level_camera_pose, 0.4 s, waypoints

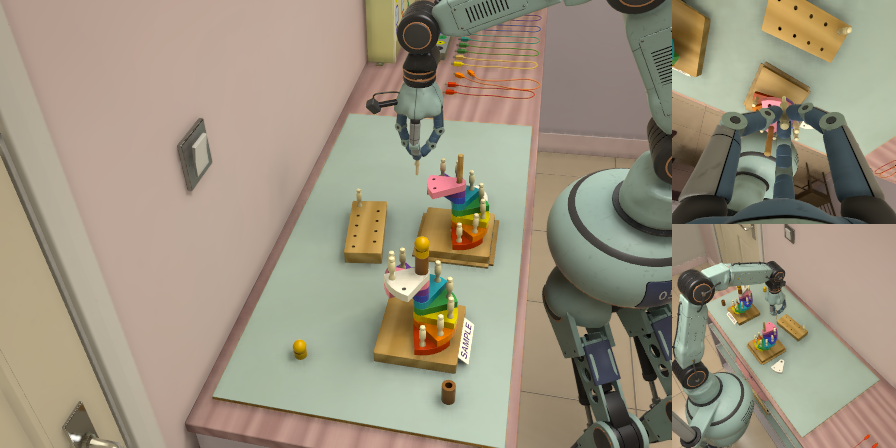R 111 742 1162, -1 100 0, 26 1 97, 6, tips 0 -11 146, 10 6 146, -9 5 146. Base. Camera 978, -4 62 79, 100 7 0
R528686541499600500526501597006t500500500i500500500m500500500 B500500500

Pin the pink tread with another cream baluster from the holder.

R536686544500600500527500596000t500513493i482490488m518490488
